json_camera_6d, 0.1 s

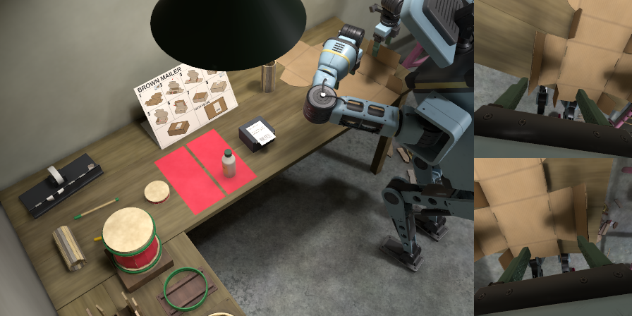R 568 -435 1981, 1 61 79, 67 -59 45, 85. L 401 -296 1884, 6 56 83, 70 -61 37, 88. Base. Camera 1531, -3 -59 -81
{"right": {"position": [0.568, -0.435, 1.981], "rotation": [-0.740, -0.529, 0.415, 0.672, -0.588, 0.450], "gripper": 0.085}, "left": {"position": [0.401, -0.296, 1.884], "rotation": [-0.710, -0.559, 0.429, 0.702, -0.610, 0.367], "gripper": 0.088}, "base": [0.000, 0.000, 0.000]}

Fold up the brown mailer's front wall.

{"right": {"position": [0.574, -0.430, 1.975], "rotation": [-0.817, -0.455, 0.354, 0.577, -0.651, 0.494], "gripper": 0.085}, "left": {"position": [0.397, -0.301, 1.884], "rotation": [-0.626, -0.626, 0.465, 0.777, -0.556, 0.296], "gripper": 0.088}, "base": [0.000, 0.000, 0.000]}
